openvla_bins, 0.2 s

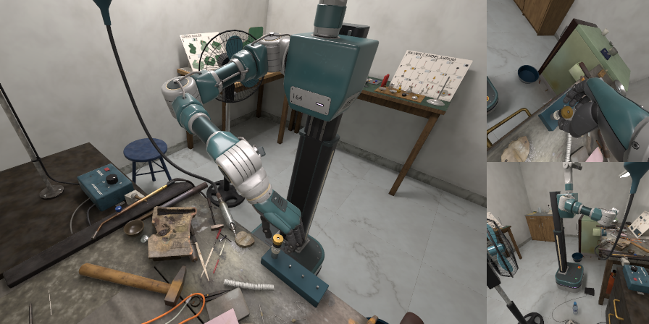R 85 178 575, -5 83 55, 95 21 -23, 32, tips 15 23 124, 22 70 125, 4 71 125, -13 70 122, -28 71 109. Base. Camera 1371, 5 -81 -58

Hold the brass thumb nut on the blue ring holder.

128 128 128 130 98 107 85 128 129 128 128 128 128 128 128 128 128 128 128 128 128 128 128 128 128
